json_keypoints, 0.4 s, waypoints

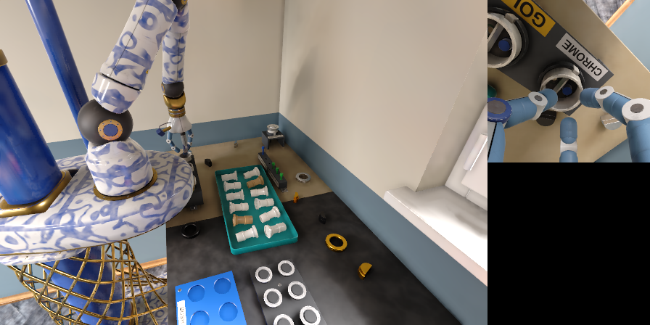R 175 312 891, -1 5 -100, -33 94 5, 27, tips 0 -21 146, 19 10 147, -19 11 146. Base. Camera 311 -570 1354, 10 84 -53, 99 -14 -3
{"arm": {"points": [177.2, 306.1, 1010.5, 183.2, 290.0, 889.5, 167.6, 334.0, 891.9], "thumb": [0.0, -21.5, 146.3], "index": [18.8, 10.3, 146.8], "middle": [-18.5, 10.6, 146.3]}, "base": [0.0, 0.0, 0.000]}

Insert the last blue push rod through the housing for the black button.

{"arm": {"points": [241.3, 313.9, 1052.0, 248.5, 295.4, 931.1, 231.9, 342.3, 933.1], "thumb": [0.0, -23.1, 146.3], "index": [19.7, 11.3, 146.8], "middle": [-20.4, 11.5, 146.3]}, "base": [-0.1, 0.2, 0.000]}
